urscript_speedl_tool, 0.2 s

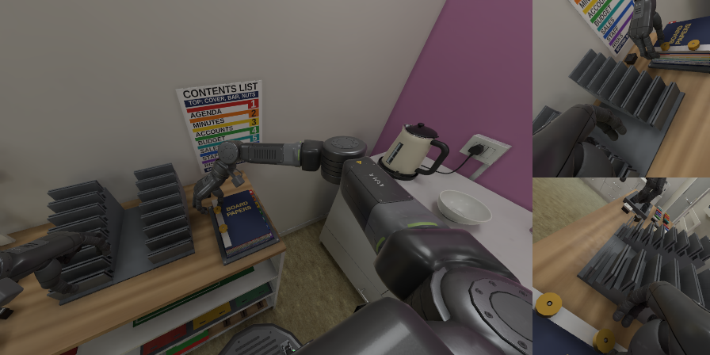R -186 498 388, 0 100 0, -91 0 -41, 33, tips 13 22 124, 23 70 125, 6 70 125, -10 40 66, -22 39 59. L -389 415 155, 0 100 0, -10 0 -99, 62, tips 15 -8 124, 24 -85 125, 6 -85 125, -10 -41 66, -21 -39 60. Base. Camera 576, 1 67 74, 100 -1 0

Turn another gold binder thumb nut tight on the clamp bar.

speedl(in_tool([0.097, 0.001, 0.001, 0.00, 0.00, 0.00]), a=5) # right
rq_move(171) # right
set_thumb([0.000, 0.000, 0.000]) # right
set_index([0.000, 0.000, 0.000]) # right
set_middle([0.000, 0.007, 0.002]) # right
set_ring([0.000, 0.000, 0.000]) # right
set_little([0.000, 0.000, 0.000]) # right
speedl(in_tool([0.003, 0.001, -0.001, 0.00, 0.00, 0.00]), a=5) # left
rq_move(90) # left
set_thumb([0.000, 0.000, 0.000]) # left
set_index([0.000, 0.000, 0.000]) # left
set_middle([0.000, 0.000, 0.000]) # left
set_ring([0.000, 0.000, 0.000]) # left
set_little([0.000, 0.000, 0.000]) # left
set_base([0.000, 0.000, 0.00])
